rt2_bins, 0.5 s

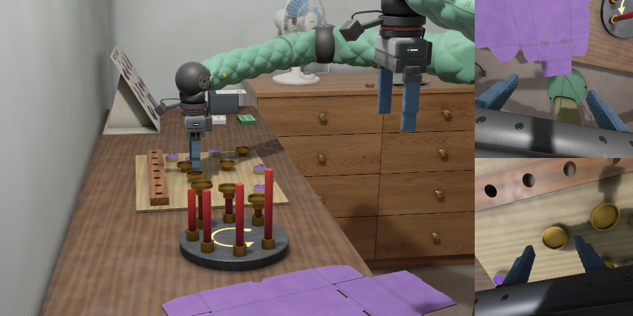R 824 -349 68, 0 0 -100, 7 -100 0, 64. L 518 292 324, 0 0 -100, 0 -100 0, 110. Base. Camera 843 1270 548, -8 -96 -28, -100 8 0

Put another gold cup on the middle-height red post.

0 129 128 111 128 128 128 106 128 128 128 128 128 128 0 128 128 128
